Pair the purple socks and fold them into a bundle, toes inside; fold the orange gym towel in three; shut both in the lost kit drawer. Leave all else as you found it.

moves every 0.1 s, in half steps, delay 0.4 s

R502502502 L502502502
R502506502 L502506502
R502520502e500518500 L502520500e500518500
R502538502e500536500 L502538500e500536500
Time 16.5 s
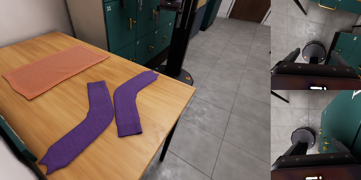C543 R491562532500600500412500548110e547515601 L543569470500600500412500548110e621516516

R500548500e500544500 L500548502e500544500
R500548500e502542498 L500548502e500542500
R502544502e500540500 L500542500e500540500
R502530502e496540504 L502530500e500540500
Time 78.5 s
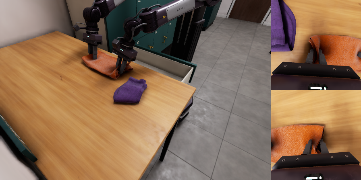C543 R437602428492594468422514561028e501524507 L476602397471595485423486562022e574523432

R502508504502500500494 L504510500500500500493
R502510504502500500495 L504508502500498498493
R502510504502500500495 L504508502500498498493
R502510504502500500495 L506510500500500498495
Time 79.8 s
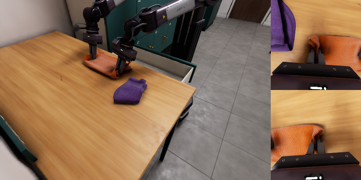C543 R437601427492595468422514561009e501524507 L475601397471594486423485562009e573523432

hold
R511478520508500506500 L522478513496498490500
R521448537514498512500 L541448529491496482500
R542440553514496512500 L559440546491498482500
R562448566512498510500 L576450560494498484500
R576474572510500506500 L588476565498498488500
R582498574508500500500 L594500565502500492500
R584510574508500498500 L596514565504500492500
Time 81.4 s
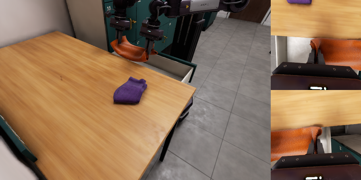C543 R472592459489598483420501560008e528531543 L514592427486598484420499561009e611531441

hold
L508504496
R496502506 L508506496
R496520506 L508524496
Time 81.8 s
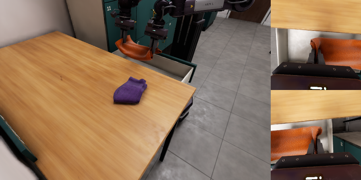C543 R477593463489598484420501560008e531530548 L519592431487598486420498561009e616530442

R494548506 L508550496500500496500e492500488
R494576504504500500500 L506578496e484502490
R494598504506500500500 L506600494502500496500e476502497
R496608510506502500500 L510612500504500494500e470504503
R501608518506502500500 L514612506504500494500
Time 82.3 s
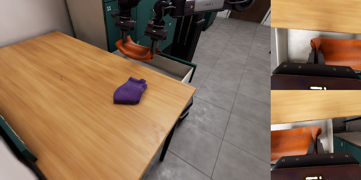C543 R478595463490598484420501560008e530530548 L519594431487598486420498561009e616530442

R507606526506500498500 L522612513504500494500
R511602532508500498527 L529606521506500494527
R507580530 L526582515504500494500
R499548522 L522550505
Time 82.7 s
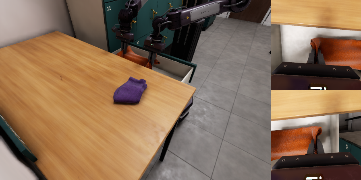C543 R478614463491599487420501560008e526531544 L519614431490599488420499560009e611531441

R494522514502500502500 L518524497
L512512498
hold
hold
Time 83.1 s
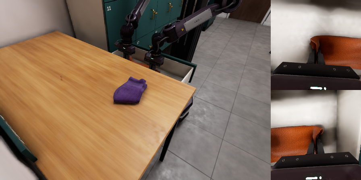C543 R481635468495599491420501560008e522532539 L523635436492599492420499560008e603532444

hold
hold
hold
R486502512506502508500 L522502485
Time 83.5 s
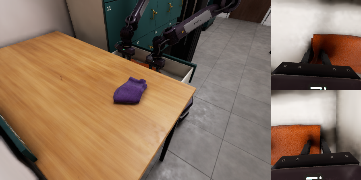C543 R480637469494599492420500560035e521532538 L525637435494599492420500560035e603532444

R473494523512502516506 L541494471500500500505
R475470521510502514500 L543466467
R482446513504502508513 L529434473498498502513
R494426504498500500500 L513408482498496502500
R500414498496498494521 L506396488498496502517
R502412496496498490500 L500390488498496502500
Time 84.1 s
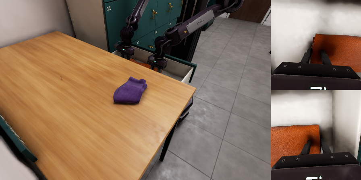C543 R477637471488599496421493561035e520532539 L529637432494599492420500560035e607532443

R502414494494500490510 L497394480496494502510
R502422494494500494500 L483406460494494502500
R502434494494500496509 L466424441494494502508
R500454494 L450448421494494504500
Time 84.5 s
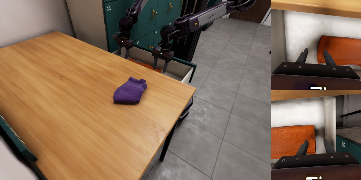C543 R475621473487599496421492561056e523531547 L533618428492599491419499559056e620530444

R496470496498500500508 L443470412492494504509
R498478498498498502500 L439482406492494504500
R498478498498500502509 L439484406492494504508
R498478498498500502500 L441482408490496504500
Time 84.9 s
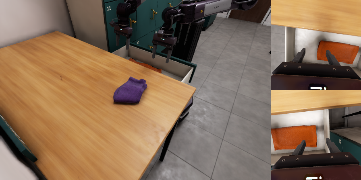C543 R475604471493599491421499561075e531530548 L529597420491599487417500555074e621530445

R498480496496500502508 L441482408490496506509e440488446
R500480496496500502500 L441484408490494506500
R500478496498500502507 L441482408492494504507
R498480498498500502500 L445484416492496504500
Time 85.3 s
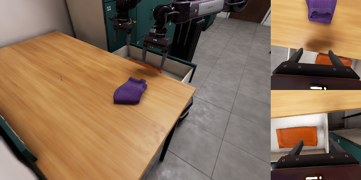C543 R474597471492599490420500560092e532530548 L516592399489598481414500552091e607531439

R498484500498500502503 L452486425492496504503
R500488500 L466490445494496504500
R500492500 L479492465
R500496500498500500500 L489496482498500502500
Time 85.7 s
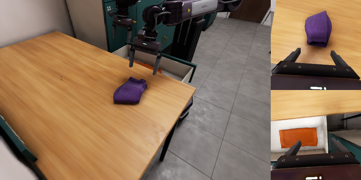C543 R474592470490599487420500560107e533530548 L502588379486596474412500548107e592527428

R502500500
hold
hold
hold
